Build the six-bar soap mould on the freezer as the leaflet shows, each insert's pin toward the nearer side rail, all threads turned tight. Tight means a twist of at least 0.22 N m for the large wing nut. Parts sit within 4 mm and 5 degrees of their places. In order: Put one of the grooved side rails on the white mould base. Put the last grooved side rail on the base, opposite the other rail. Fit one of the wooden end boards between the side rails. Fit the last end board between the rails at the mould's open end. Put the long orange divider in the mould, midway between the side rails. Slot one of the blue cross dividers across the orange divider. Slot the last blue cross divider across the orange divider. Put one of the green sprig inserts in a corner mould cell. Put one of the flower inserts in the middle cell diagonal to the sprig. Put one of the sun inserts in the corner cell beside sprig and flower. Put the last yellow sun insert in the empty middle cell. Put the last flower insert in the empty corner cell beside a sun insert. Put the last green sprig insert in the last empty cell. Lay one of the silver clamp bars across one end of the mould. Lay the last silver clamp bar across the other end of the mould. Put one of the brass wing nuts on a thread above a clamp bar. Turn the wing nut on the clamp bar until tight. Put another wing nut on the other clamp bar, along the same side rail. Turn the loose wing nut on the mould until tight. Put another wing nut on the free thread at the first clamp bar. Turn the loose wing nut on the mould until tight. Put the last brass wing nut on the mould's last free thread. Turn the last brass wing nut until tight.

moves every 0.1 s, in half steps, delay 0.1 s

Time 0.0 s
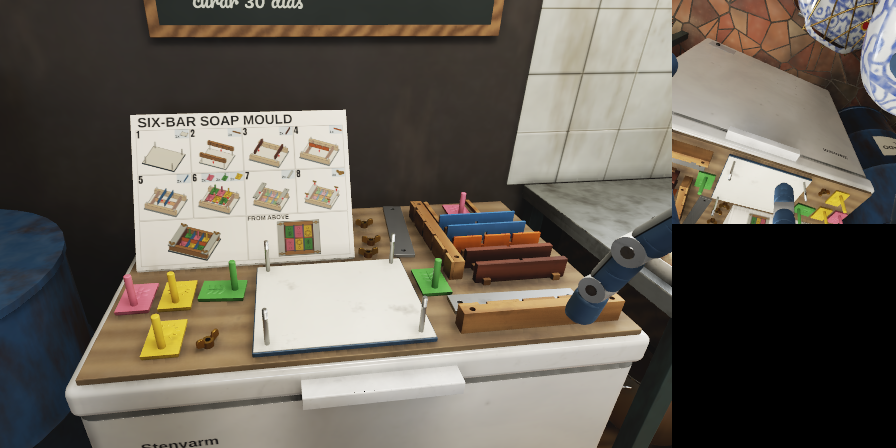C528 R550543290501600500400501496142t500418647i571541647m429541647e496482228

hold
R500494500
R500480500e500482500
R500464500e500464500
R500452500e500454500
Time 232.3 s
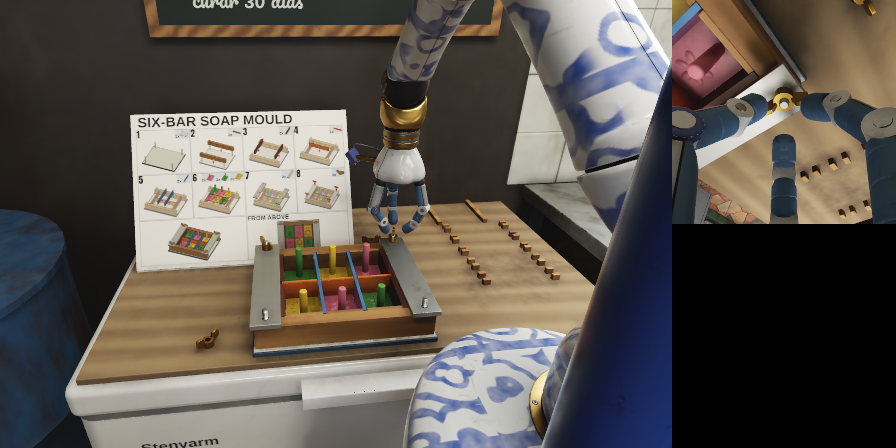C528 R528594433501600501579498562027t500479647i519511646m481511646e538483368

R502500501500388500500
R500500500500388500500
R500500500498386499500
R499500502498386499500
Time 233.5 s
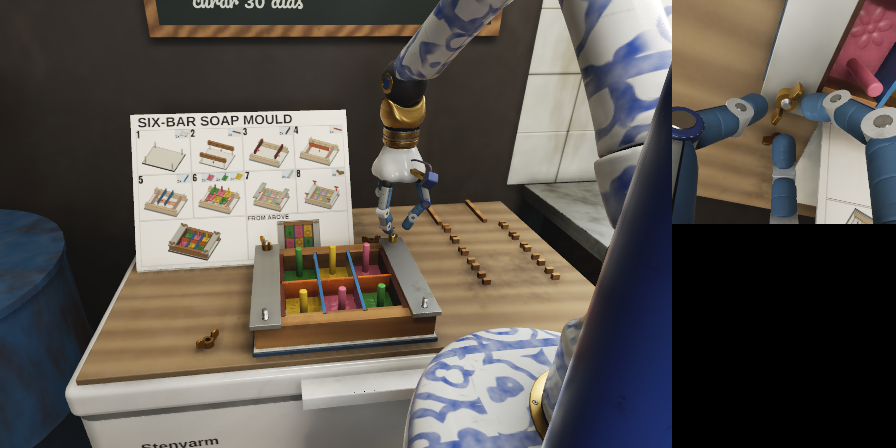C528 R527594433500600501401500486027t500479647i519511646m481511646e558483375

R500500500500386500500
R500498500498388499500
R498500499498388499500
R499500497500386500500
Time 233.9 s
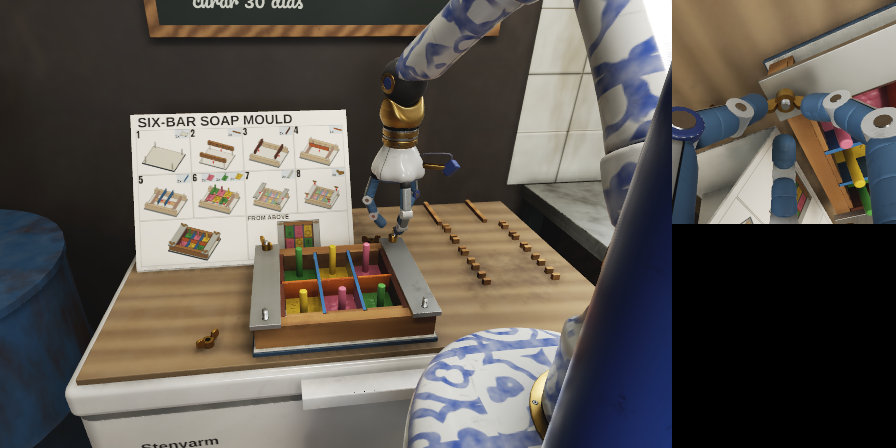C528 R527594433500600500444500417027t500479647i519511646m481511646e564485378

R499500497500386500500
R501500498500386500500
R500502500500392500500
R501510498500424500500
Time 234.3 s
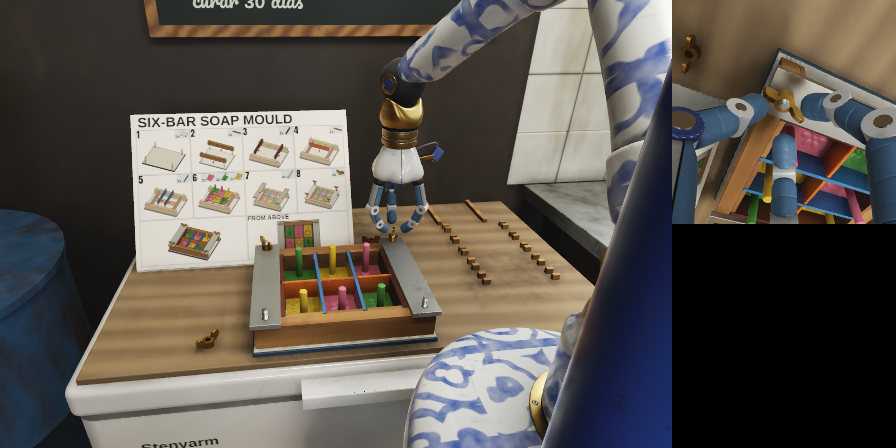C528 R526595433500600501523501403027t500479647i519511646m481511646e571487380

R501520498500458500500t500503500i498499500m502499500
R500524500500484500500t500505500i496498500m504498500
R500524500500502500500t500505500i496498500m504498500
R500514500500530500500i496498500m504498500
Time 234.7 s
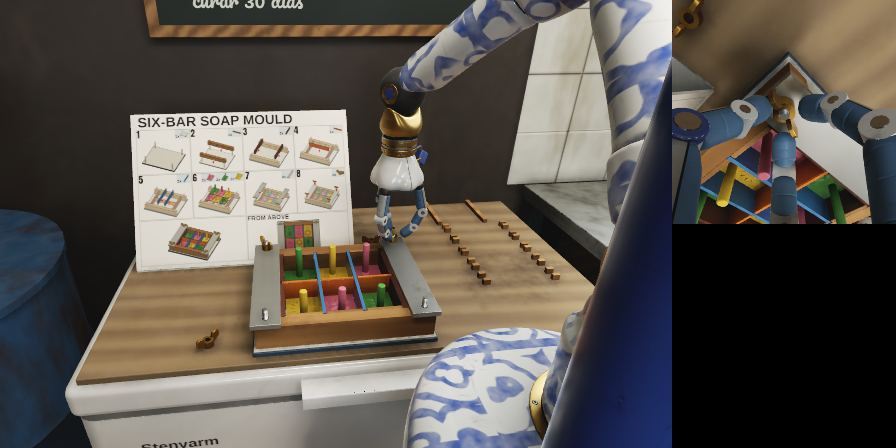C528 R526599433500600500540500408020t500483647i516509647m484509647e571490383

R500504500500560500500t500506497i493496496m508496496
R502500501500588500500t500511495i487492493m513492493
R502500501502606501500t500509496i491494495m509495495e464484485
R502500501502614501500t500509496i491494495m508496496
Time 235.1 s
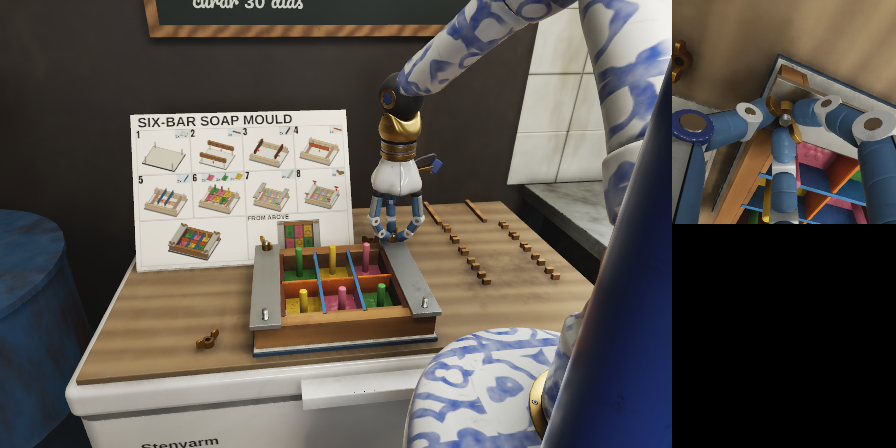C528 R526600433500600500493500400012t500486646i512508645m489506644e568489382

R502500501500616500500i490493495m509495496
R502500501500616500500t500509496i489493494m509495495
R502500501500614500500i489492494m510495495
R503500499500614500500t500509496
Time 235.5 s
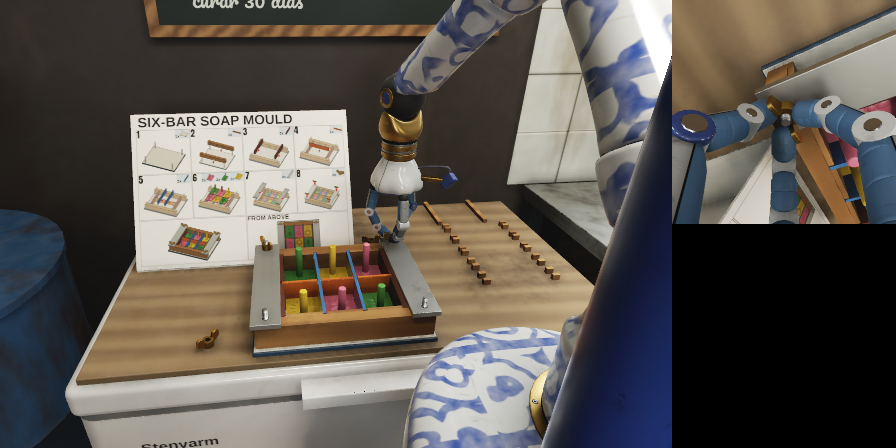C528 R527600433500600501414500448011t500486646i512508645m490506645e559486378

R503500499500614500500t500508496i490493494m508495495
R503500499500614500500i491494495m507496496
R503500499500614500500t500506497i492494496m506497497
R503500499500614500500i493494496m505497497
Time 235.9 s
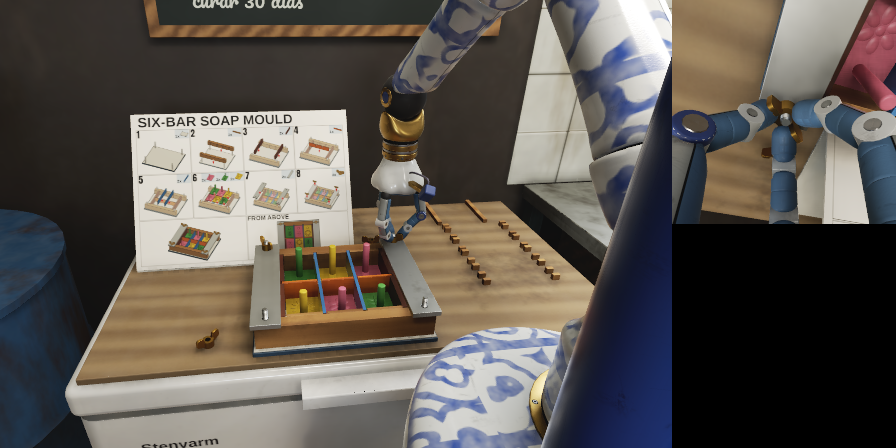C528 R527600434500600501405500530011t500487646i513508645m490506645e553484376

R501500498500614500500t500505498i493494497
R501500498500614500500i493495497m504497498
R501500498500614500500
R500502500500614500500t500505498i494496497m503498499
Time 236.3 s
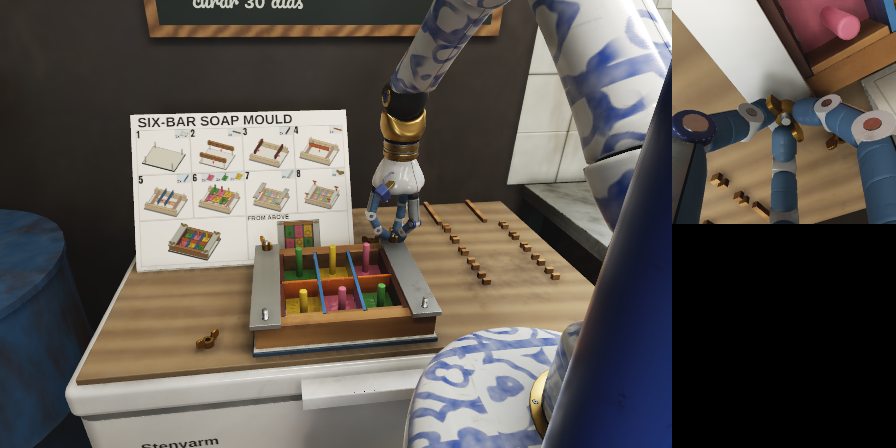C528 R528600433500600501459499591011t500486646i513508646m490506644e547484374

R500502500500614500500t500504498m502499499
R498502499500614500500t500503498i495497497m501500499e460504485
R498502499500614500500i496498498m500501500
R498500499500614500500
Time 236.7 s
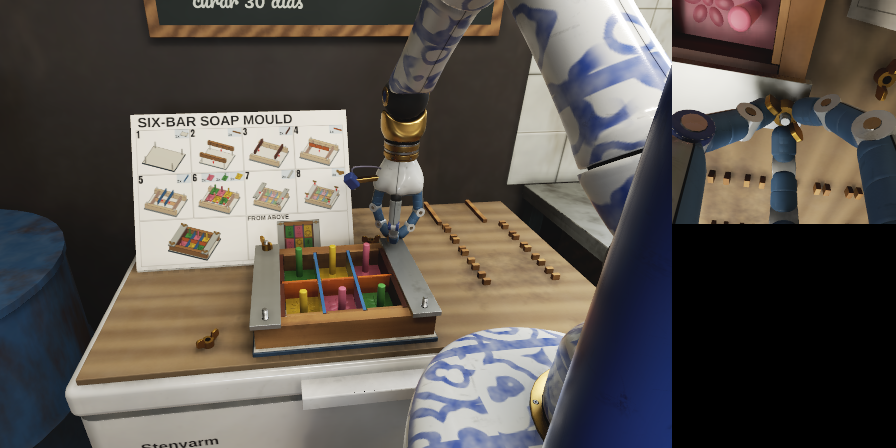C528 R528600433500600501541499591012t500485646i513508645m489506644e540485371

R500500500500614500500t500506497i492495496m504498498
R500502500500614500500t500509496i489493494m508496496
R497502501500614500500m508496496
R497500501500614500500
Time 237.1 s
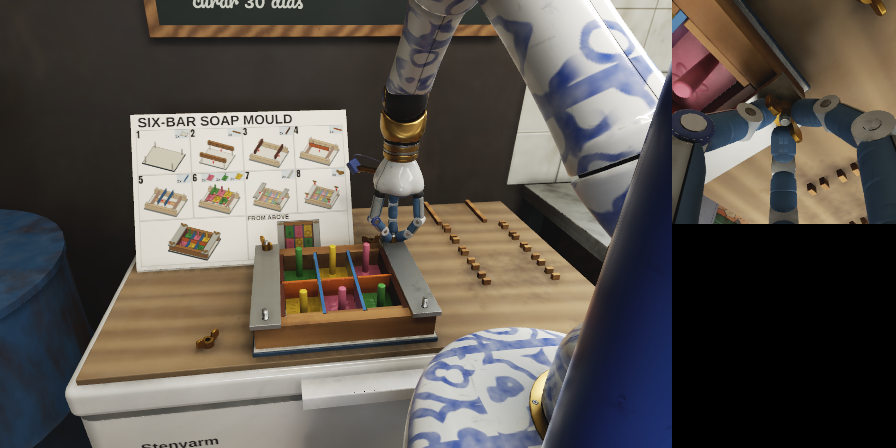C528 R528600433500600501595499530011t500486646i512508645m490505644e533486369

R499502502500614500500
R499502502500616500500t500507497i492494496m505498498
R499502502500614500500t500505498i495496497m503500499
R499502502500614500500t500504499i496496498m502500500
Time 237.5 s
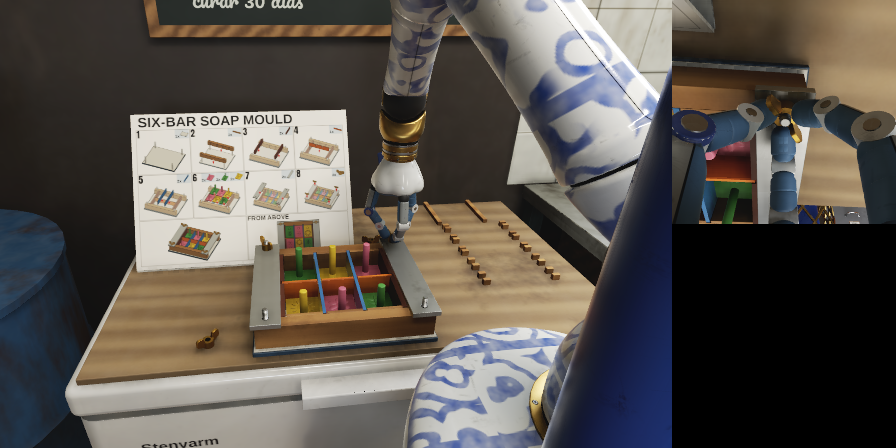C528 R527600433500600501586500449011t500486646i512508645m489506644e526489367

R499502502500612500500t500503498i497497498
R502502501498598499500t500501499i498499499m501499499
R502502501498578499500t500499500i499500500m500499500
R502502501500544500500t500499500i500501500m499500500e480514495
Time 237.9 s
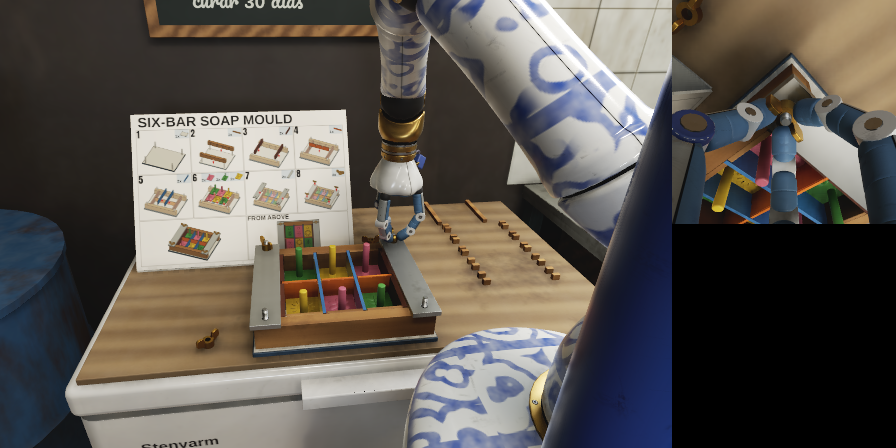C528 R527600433501600501531501405013t500485646i513509646m489506645e520493365

R502502501500516500500t500498500i501501500m498501500
Rt500497500i502501500m497501500
Rt500496500i503501500m496502500
hold
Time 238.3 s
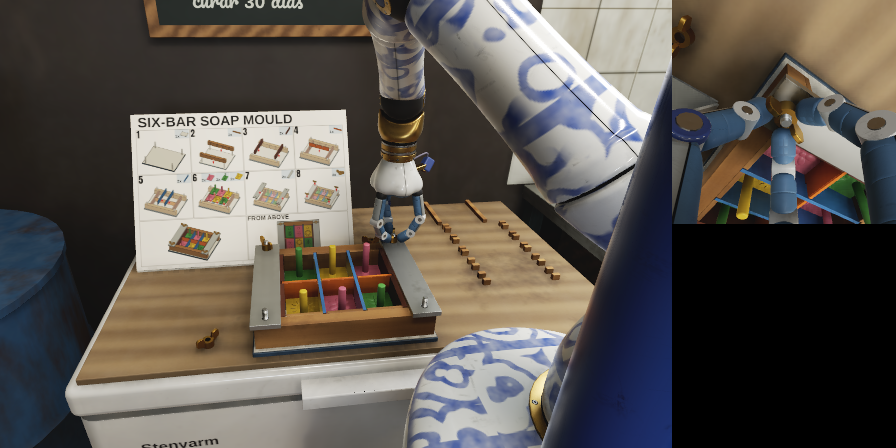C528 R527600434501600501524501403018t500482646i515510646m486507645e518494365

R501498498t500497500i501500500m499501500
R501488498i499500500
R501478498500498500500
R500474500500490500500t500501500
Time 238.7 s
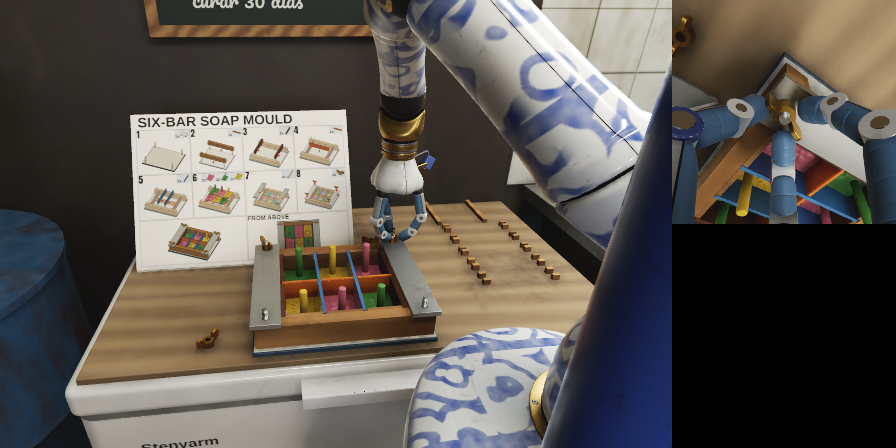C528 R528598433501600501525501403022t500479646i516510646m485508645e519493364

R500476500500476500500
R500486500500444500500t500501500i501500500m499501501
R501494498500412500500t500499500i502500500m498502501
R502498501500398500500m497502501
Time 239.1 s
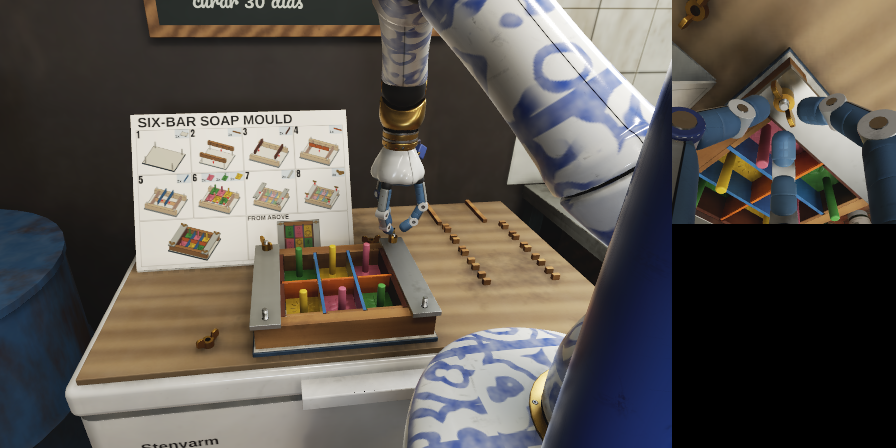C528 R528594433501600501560500420022t500480646i516510646m484509645e523489363

R501500498500396500500i502501501
R500500500500396500500m498501501
R500498500500394500500
R502498501500394500500i501500500
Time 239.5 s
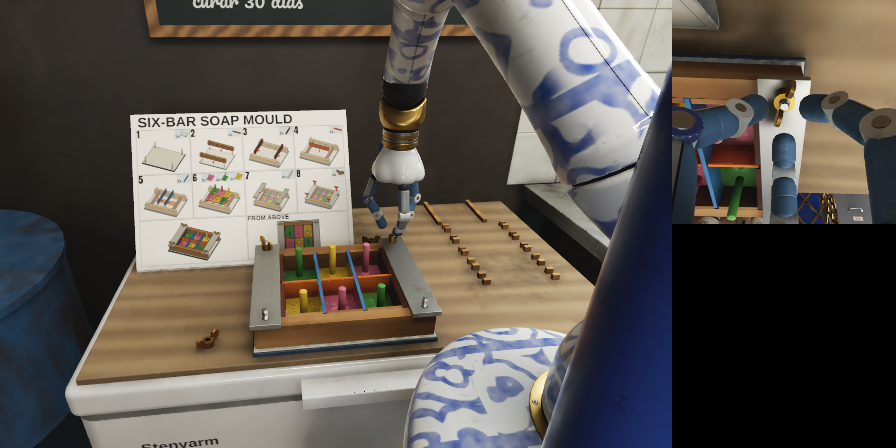C528 R528595433501600501599499485026t500479646i518511647m482510646e529486365

R503500499500394500500
R503500499500394500500t500499501
R502500501500396500500
R500498500500396500500
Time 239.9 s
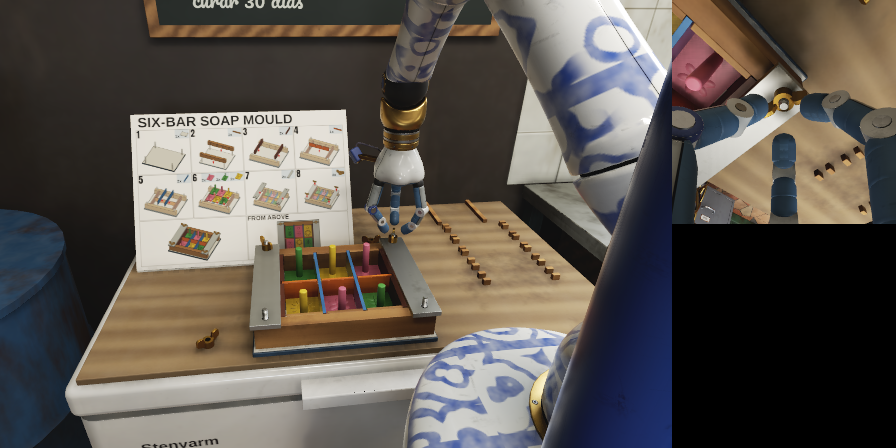C528 R528595433501600501581498559027t500478647i519511646m482511647e536484367

R500500500500396500500
R502500501500396500500
R501500503500394500500
R499498502498394499500
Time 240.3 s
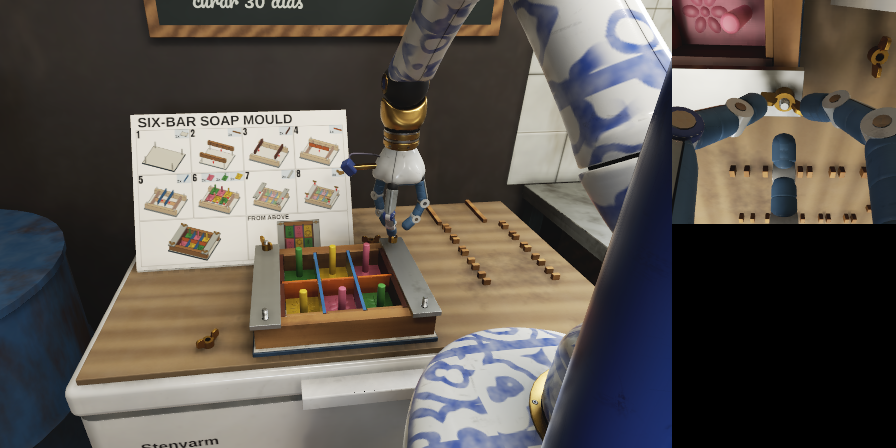C528 R528595433501600502517498599027t500478647i519511646m482511647e542482369

R500500500498400499500
R500510500500428500500
R502520501500460500500t500504500i498499500m502499500
R500526500500484500500t500506500i496498500m504498500
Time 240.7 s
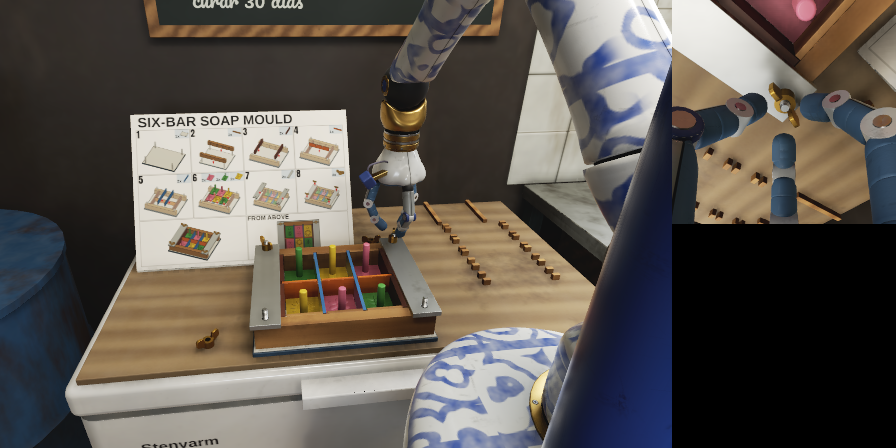C528 R528596433501600501466499594027t500478647i519511646m482511647e545482371

R500524500500500500500i496498500
R501514498500528500500t500502499i499499499m501499499
R501504498500558500500t500507497i493496497m508496497
R498500499499582502500t500511495i487493493m513493493
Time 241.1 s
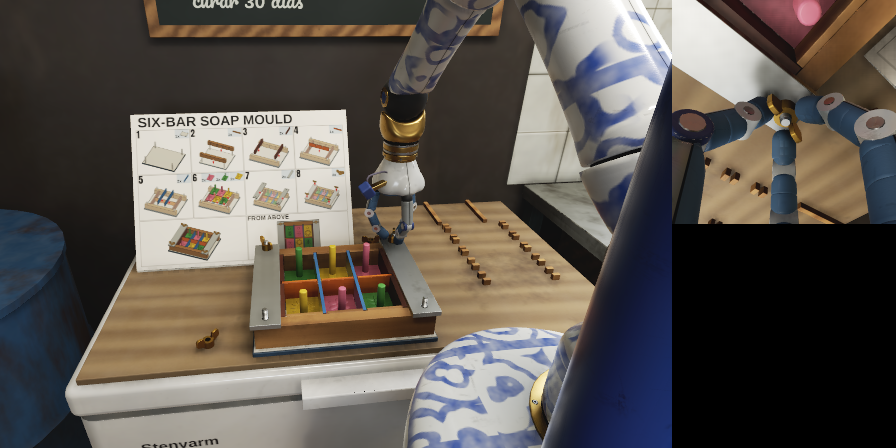C528 R528600433501600501482499598016t500484646i515508646m486508646e544484373

R500500500502598501500t500515493i482490490m517490490
R500500500502604501500t500512494i485491492m512493493
R498500499500606500500m510495494
R498502499499606502500t500507496i493495496m502499499
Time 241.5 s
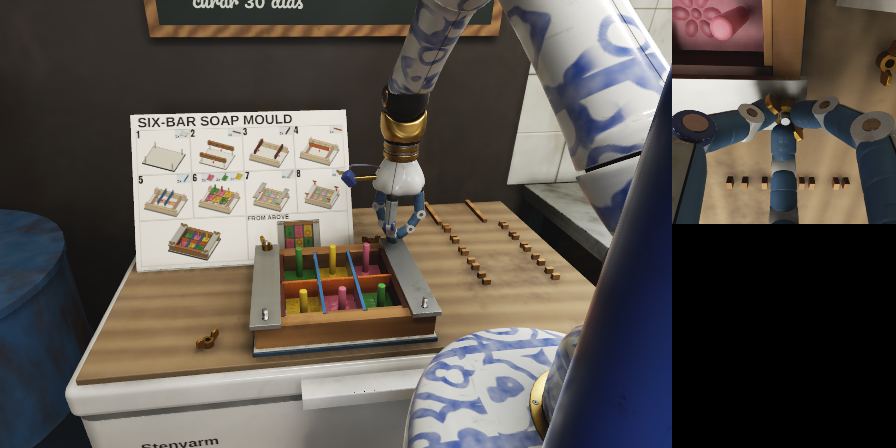C528 R528600433501600501553499585008t500486646i510507644m492504643e538485370

R498502499500606500500t500504499i500497500m498502502e462510489
R498502499500606500500
R497504501500606500500t500504498
R499504502500606500500i499496499
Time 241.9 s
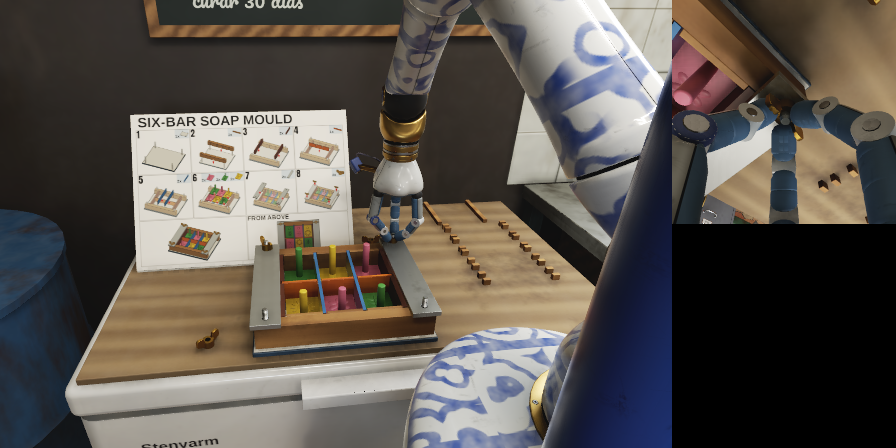C528 R528600433501600502597499523009t500486646i512507645m491505644e531487368

R499504502500606500500t500505497
R498504503500606500500t500504498i500497500m499501501
R500504504500606500500i499497499m499500500
R500504504500606500500i495498498m502499499
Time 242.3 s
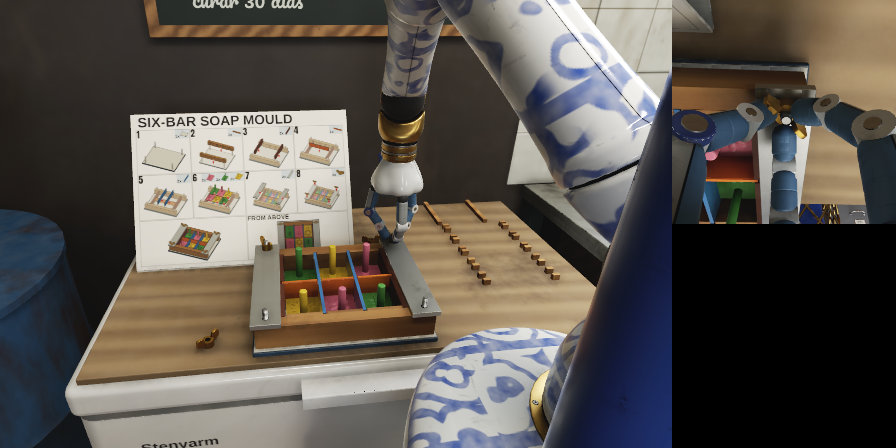C528 R527600433501600501585500448011t500486646i514507645m490506645e524490366

R501504505500604500500
R504504505500592500500e469522493
R507504504500574500500
R509504505500544500500
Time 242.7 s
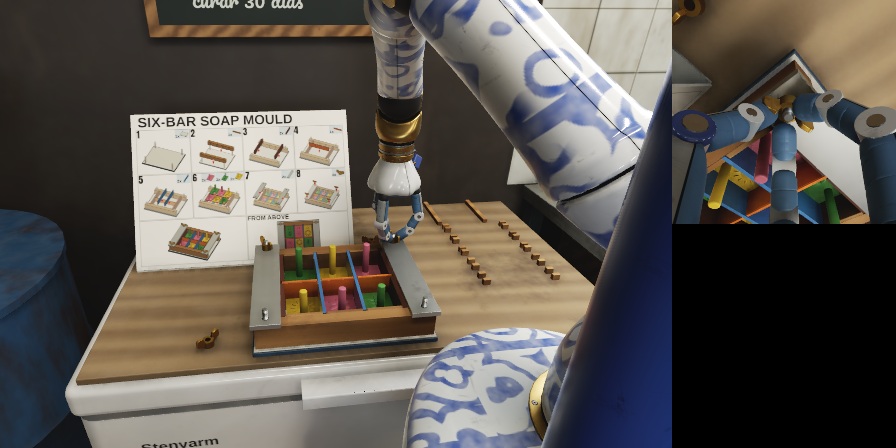C528 R526599433501600501536501407012t500486646i517506645m492505644e518493364

hold
hold
R511504502500508500500
R512504503500514500500
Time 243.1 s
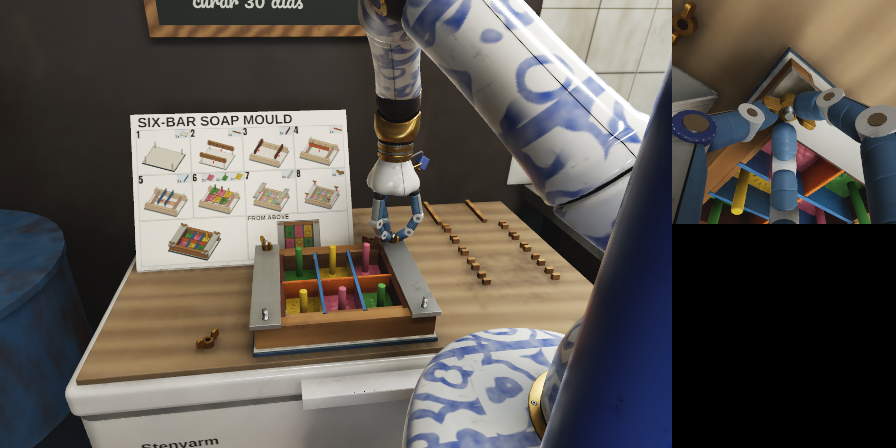C528 R526599433502600501528501404012t500487646i518506645m492505644e517494364

R512504503499518502500
R512504503499518502500
hold
hold
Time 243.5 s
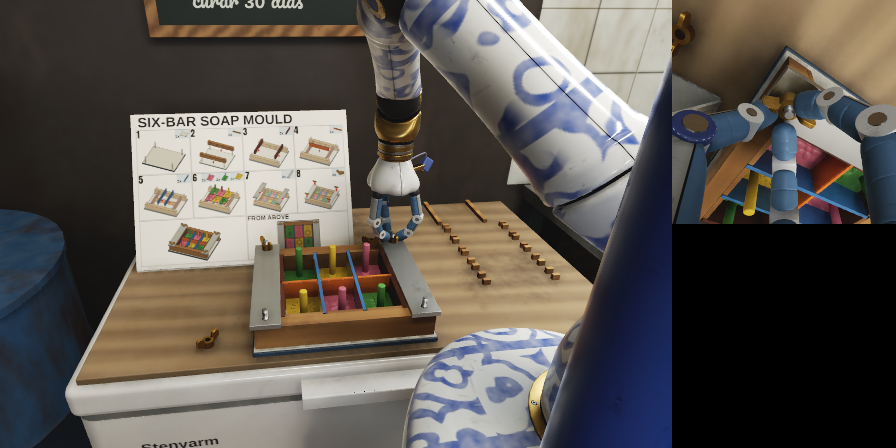C528 R526599433501600501519500402012t500486646i518505645m492505644e517495364

R514504504502476501500i491499498
R514504504502450501500t500501499i493500499m497501501
R512504503500442500500t500496500i498503500m493504502
R510502503500446500500t500492501i502503501m490506503
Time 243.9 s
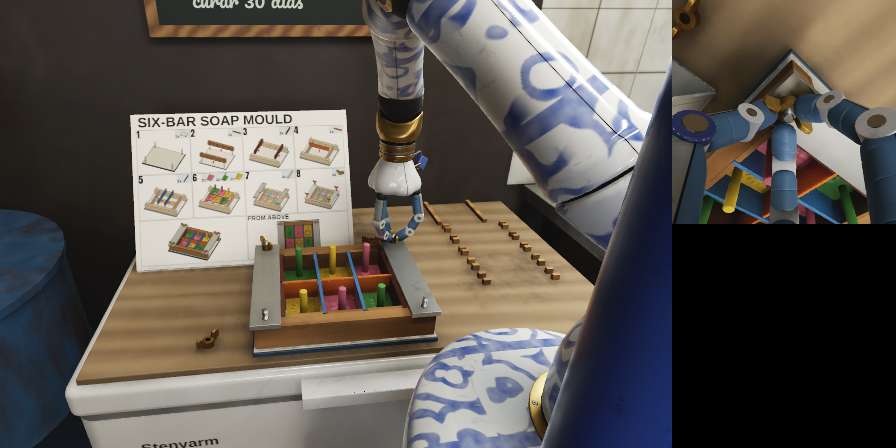C528 R527600433501600501546500411013t500485646i515508645m489506645e519493365

R507502504500466500500i504503502
R505502503500486500500t500493501
Rt500495501
hold
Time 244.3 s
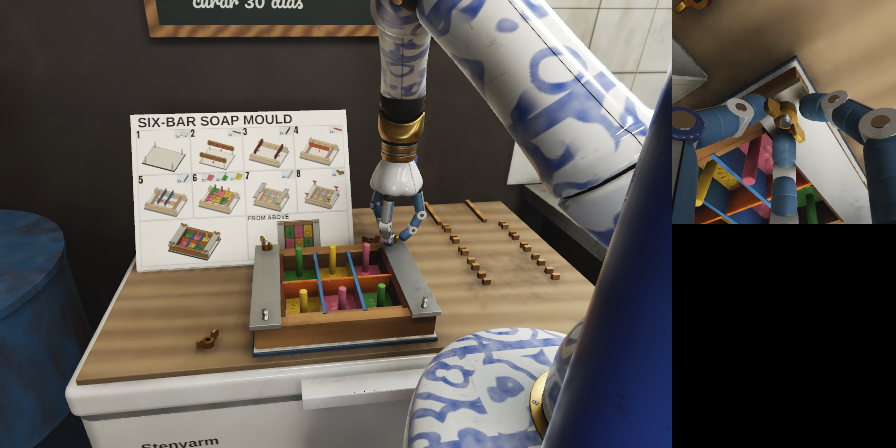C528 R528600433501600501559500419027t500477647i518510647m482511647e521492365

R503498499
R501488498
R501478498500498500500t500501500
R501474498500490500500t500502500
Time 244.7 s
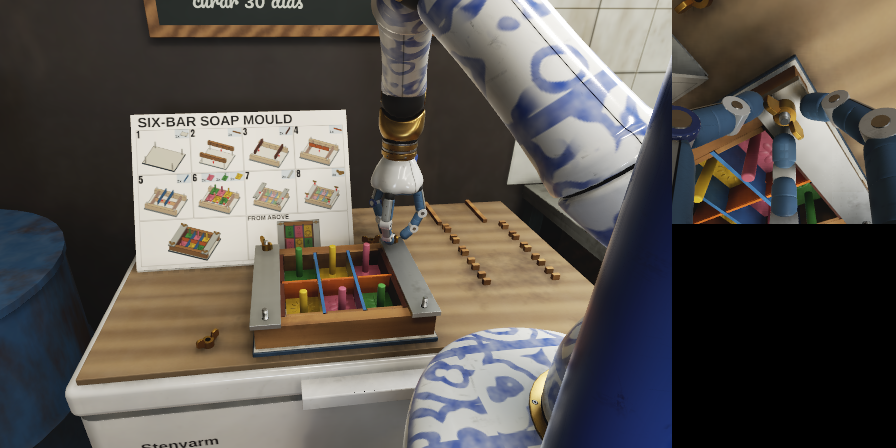C528 R528598433501600501559500419029t500476647i519511647m482511647e521491364

R500476500500476500500
R500486500500442500500t500502500
R503494499500410500500
R503498499500394500500
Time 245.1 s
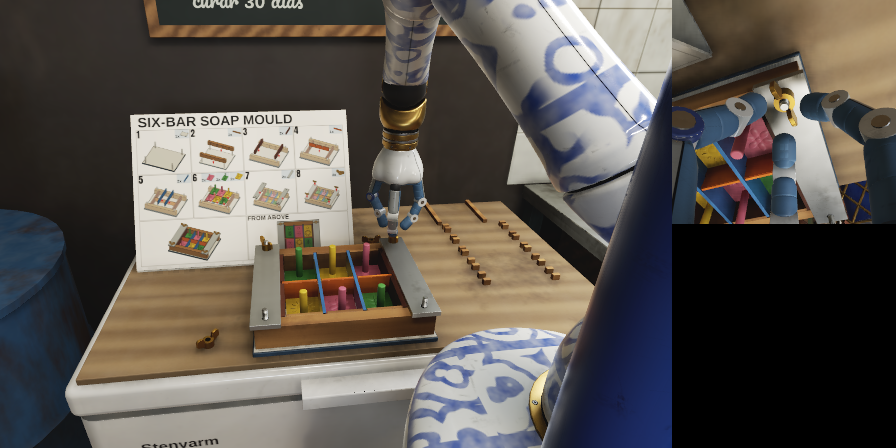C528 R528595433501600501586500449027t500478647i519511647m482511647e526488364

R500500500500392500500
R500500500500392500500
R502498501500392500500
R502498501500392500500
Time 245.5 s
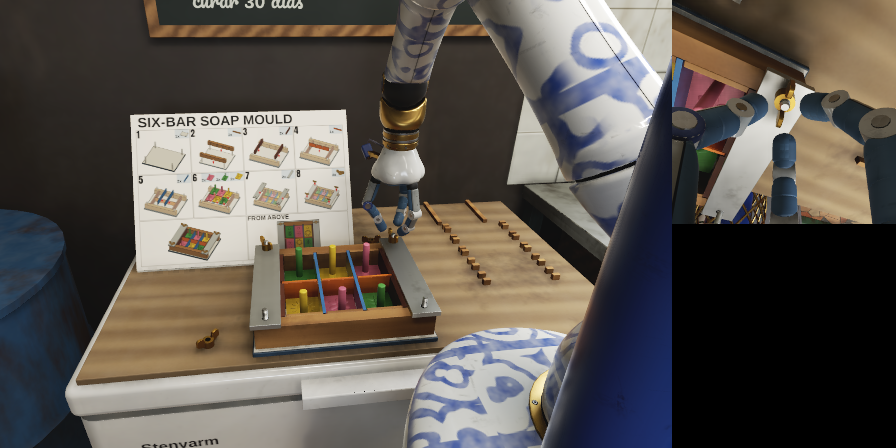C528 R528595433501600501597499526027t500479647i519511647m482511647e532485366

R502500501500392500500
R500500500500394500500
R500500500500392500500
R502500501500392500500
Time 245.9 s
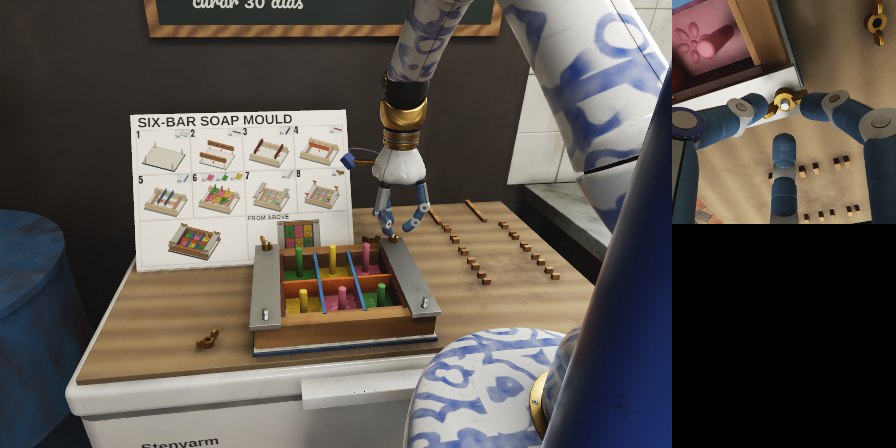C528 R528595433501600501549498587027t500479647i519511647m482511647e539483368

R502498501500394500500
R500498500500392500500
R500500500500392500500e520498510
R499500502498392499500
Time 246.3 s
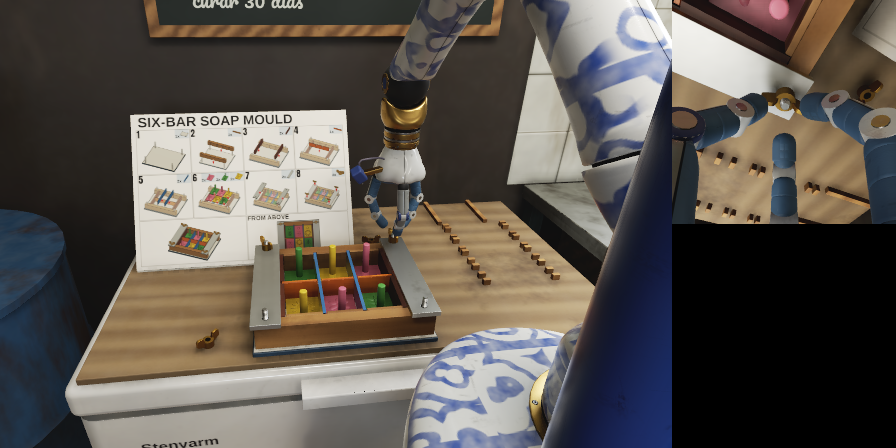C528 R528595433500600502472499596027t500479647i519511647m482511647e544482370

R499502502498398499500
R502510501500428500500
R500520500500460500500t500504500i497498500m503498500
R500524500500484500500t500506500i495497500m504497500
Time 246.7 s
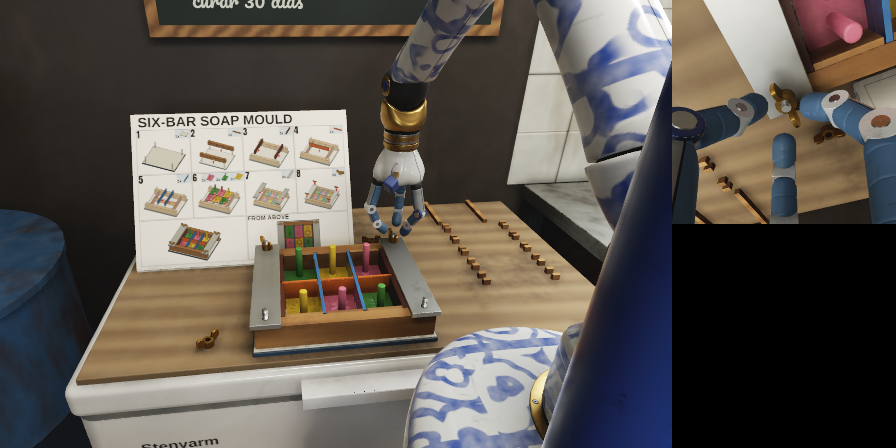C528 R528597433500600501426500567025t500480647i518510647m482511647e548483372

R500524500500500500500t500502499i498499499m501499499
R501514498500530500500t500508496i490495495m509495495
R500506500500562500500t500501500i498499500m502499500
R500500500500592500500t500505498i493496497m505497498
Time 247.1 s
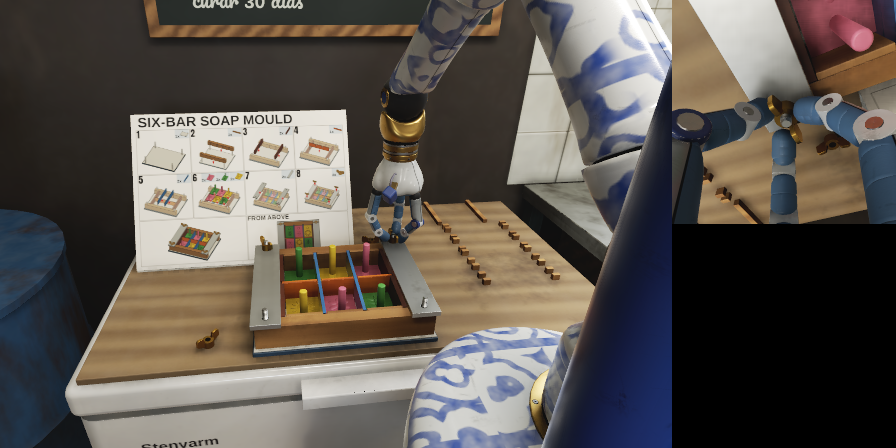C528 R528600433501600501441500580014t500485646i515508646m488507644e546484373

R498500499502606501500t500511495i485492492m511493494
R495502497502600501500t500518490i475488484m519489487
R492500498500582500500t500515492i475490486m513493492
R490500501500550500500t500513494i476492488m506497497
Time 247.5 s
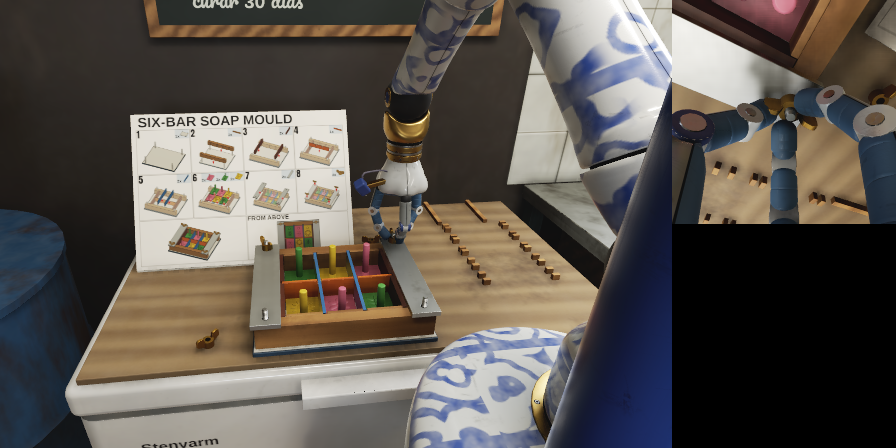C528 R530600433501600501505499600010t500486645i521505647m497503640e541485372

R487500502t500511495i476495489m502497498
Rt500510495i477495490m501498498
Rt500508496i479496491m499498499
R486500503500498500500t500505497i485496494m499499500
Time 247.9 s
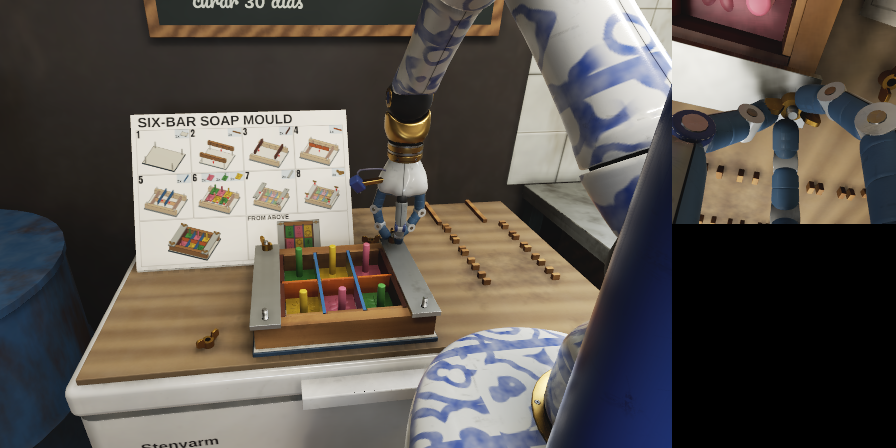C528 R530600433501600501512499599010t500487645i522505647m497502640e541484371

R486500503500476500500t500502499i494499498m500500501
R486500503500454500500t500499500i501500500m500501500
R487500502500444500500t500498500i502500500m500502500
R490498501500446500500t500498500i503500500m500502499
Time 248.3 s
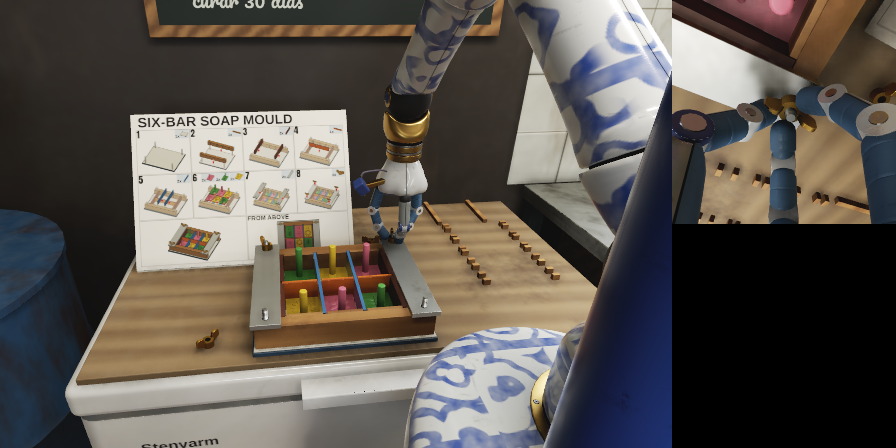C528 R529600433501600501484499599013t500486645i522505647m494502641e543484372

R491490499500466500500t500497500i503501500m500503499
R494480499t500496500m500503499
R495468497t500497500i501500500m501502499
R500464500t500497500i500501500m498502501
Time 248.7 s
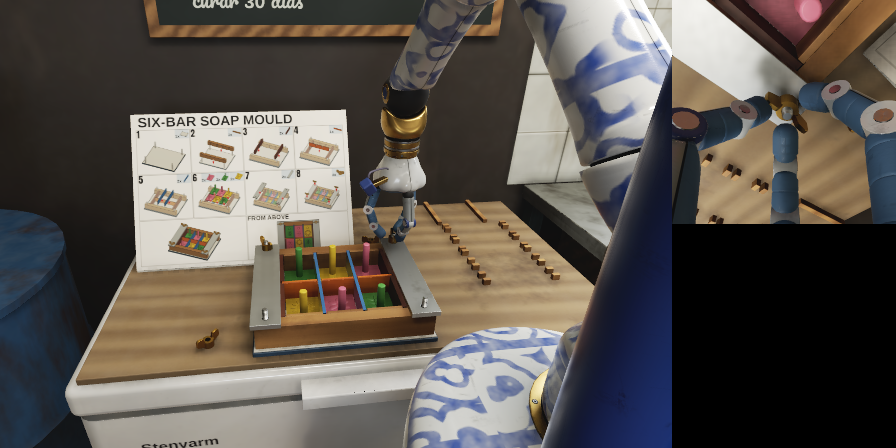C528 R528597433500600501469499595019t500481646i525506647m494505641e544483371

R522468511t500496501i498503500m492504504
R542476523497502501500i497504500m489505505
R537492543495508504500i497504500m490504504
R518512562491512506500t500499500m493503502
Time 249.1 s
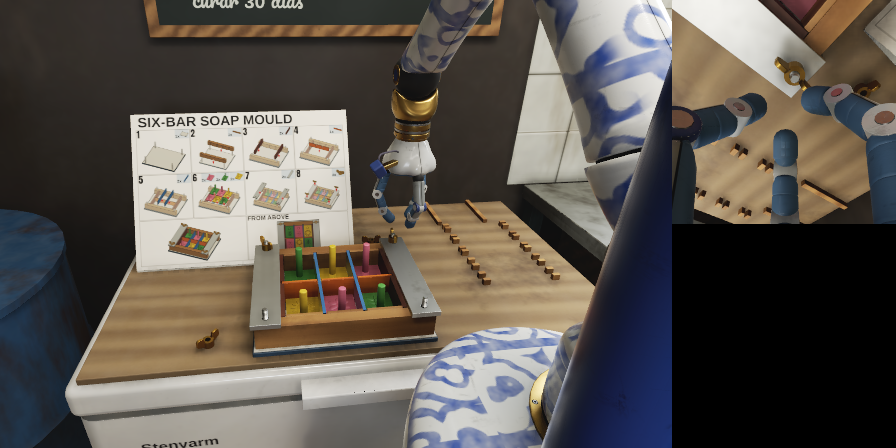C528 R534592438499600500472500596028t500477646i522510647m484510645e548483372

R490534583489518507500
R467548590488520509500i499501499m498501501
R448552571490516508500
R438550544494512506500
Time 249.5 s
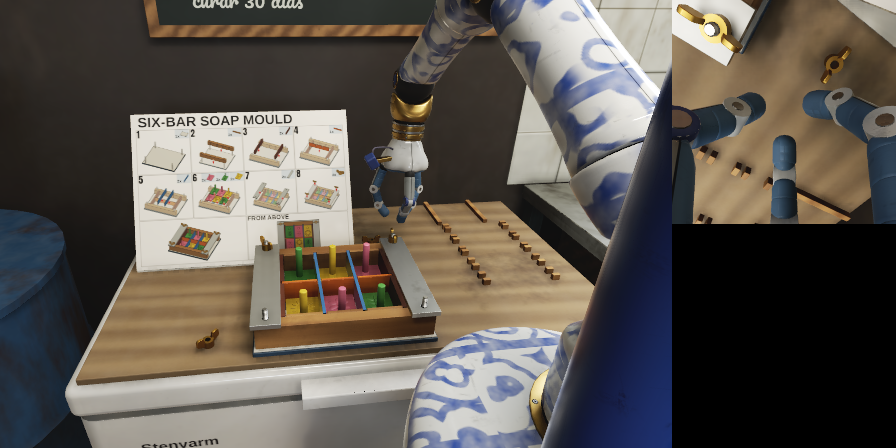C528 R528601455493599491484508598031t500477646i521512647m480512646e546501389

R446536519
R462522505500502500500
R479510499
hold
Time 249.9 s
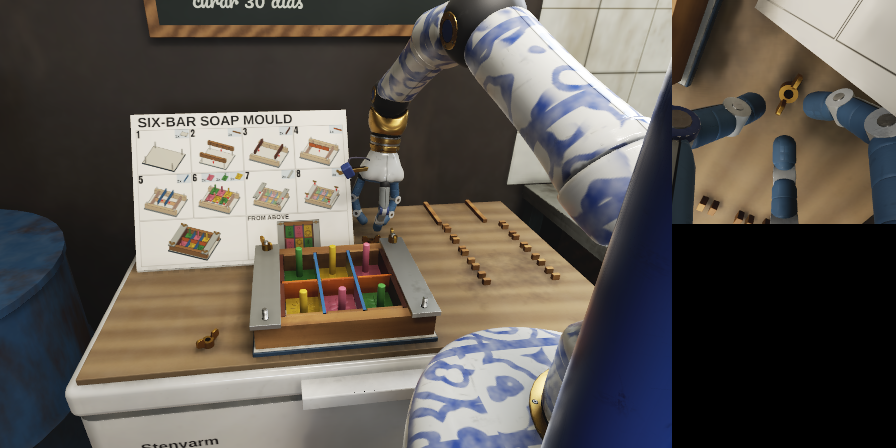C528 R520606457493599490487509599031t500477646i521512646m480512647e542508392

hold
hold
R500508500
R500518500
R500530500
